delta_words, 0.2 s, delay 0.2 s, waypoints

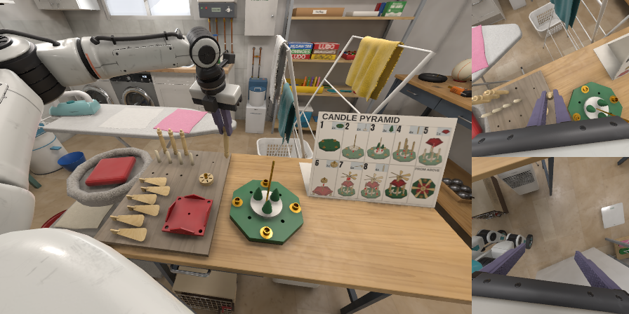R 470 378 -194, 0 100 0, 86 0 -51, 128. L -34 291 501, 13 94 32, 92 0 -40, 17. Base. Head 31 39. Camera 511, 0 63 78, 100 0 0

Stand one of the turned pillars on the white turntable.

R right 0 cw 1 L right 52 down 6 near 35 tipaway 0 close 17 B500500500 E499500
